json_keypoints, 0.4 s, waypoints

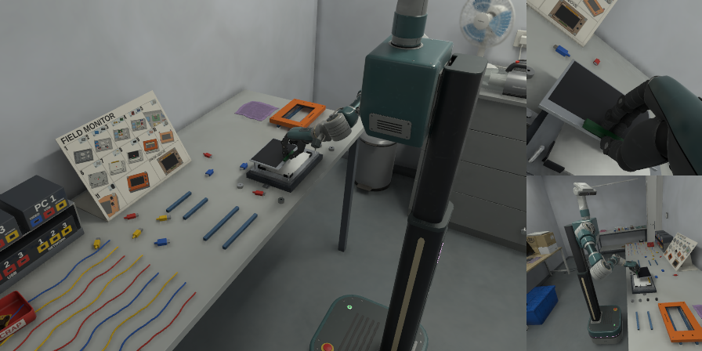R 413 -102 897, 35 0 -94, 94 -1 35, 4, tips 15 37 124, 24 56 126, 6 57 125, -10 43 56, -22 42 51. Base. Camera -195 1072 1715, 43 -70 -57, -86 -51 -2
{"arm": {"points": [371.5, -102.1, 1009.6, 402.1, -101.7, 893.0, 424.8, -102.0, 901.4], "thumb": [15.3, 37.4, 123.6], "index": [24.0, 56.0, 125.9], "middle": [5.8, 57.2, 124.8], "ring": [-10.1, 43.1, 55.9], "little": [-21.9, 41.5, 51.2]}, "base": [0.0, 0.0, 0.000]}

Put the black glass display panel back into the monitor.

{"arm": {"points": [349.5, -143.2, 984.1, 380.5, -143.3, 867.7, 399.3, -143.5, 874.5], "thumb": [18.7, 55.5, 116.5], "index": [21.1, 44.5, 121.1], "middle": [5.3, 47.7, 120.0], "ring": [-10.4, 42.6, 56.1], "little": [-21.2, 40.6, 52.0]}, "base": [0.0, 0.1, 0.000]}
